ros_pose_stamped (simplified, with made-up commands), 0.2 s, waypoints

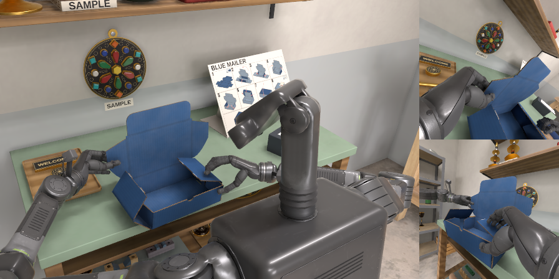R 467 -94 886, 21 81 -54, 69 27 67, 53, tips 15 14 124, 21 82 125, 4 83 125, -13 81 122, -28 81 110. L 611 160 954, 4 -95 -30, -99 0 -14, 0, tips 15 -40 123, 19 -53 125, 3 -51 124, -12 -49 121, -28 -50 109. Base. Camera -300 414 1569, 73 -46 -51, -51 -86 4
right_pose: {position: {x: 0.4673, y: -0.0939, z: 0.8857}, orientation: {x: -0.380, y: -0.792, z: -0.468, w: 0.095}}
right_gripper: {position: 0.0535}
right_thumb: {thumb_x: 0.0154, thumb_y: 0.0141, thumb_z: 0.1245}
right_index: {index_x: 0.0210, index_y: 0.0824, index_z: 0.1253}
right_middle: {middle_x: 0.0039, middle_y: 0.0827, middle_z: 0.1251}
right_ring: {ring_x: -0.0126, ring_y: 0.0809, ring_z: 0.1217}
right_little: {little_x: -0.0278, little_y: 0.0810, little_z: 0.1095}
left_pose: {position: {x: 0.6105, y: 0.1600, z: 0.9537}, orientation: {x: 0.541, y: -0.596, z: 0.456, w: 0.378}}
left_gripper: {position: 0.0000}
left_thumb: {thumb_x: 0.0152, thumb_y: -0.0402, thumb_z: 0.1234}
left_index: {index_x: 0.0195, index_y: -0.0533, index_z: 0.1249}
left_middle: {middle_x: 0.0033, middle_y: -0.0512, middle_z: 0.1244}
left_ring: {ring_x: -0.0124, ring_y: -0.0495, ring_z: 0.1214}
left_little: {little_x: -0.0277, little_y: -0.0501, little_z: 0.1091}
base: {forward: 0.0000, left: 0.0000, turn_left: 0.000}

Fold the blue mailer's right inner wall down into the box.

right_pose: {position: {x: 0.4670, y: -0.0915, z: 0.8812}, orientation: {x: -0.379, y: -0.804, z: -0.446, w: 0.104}}
right_gripper: {position: 0.0606}
right_thumb: {thumb_x: 0.0154, thumb_y: 0.0091, thumb_z: 0.1245}
right_index: {index_x: 0.0210, index_y: 0.0884, index_z: 0.1253}
right_middle: {middle_x: 0.0039, middle_y: 0.0867, middle_z: 0.1251}
right_ring: {ring_x: -0.0126, ring_y: 0.0849, ring_z: 0.1217}
right_little: {little_x: -0.0278, little_y: 0.0820, little_z: 0.1095}
left_pose: {position: {x: 0.6106, y: 0.1589, z: 0.9472}, orientation: {x: 0.543, y: -0.596, z: 0.452, w: 0.382}}
left_thumb: {thumb_x: 0.0117, thumb_y: -0.0611, thumb_z: 0.1136}
left_index: {index_x: 0.0200, index_y: -0.0417, index_z: 0.1202}
left_middle: {middle_x: 0.0046, middle_y: -0.0444, middle_z: 0.1212}
left_ring: {ring_x: -0.0118, ring_y: -0.0477, ring_z: 0.1203}
left_little: {little_x: -0.0277, little_y: -0.0500, little_z: 0.1091}
base: {forward: 0.0001, left: 0.0001, turn_left: 0.001}
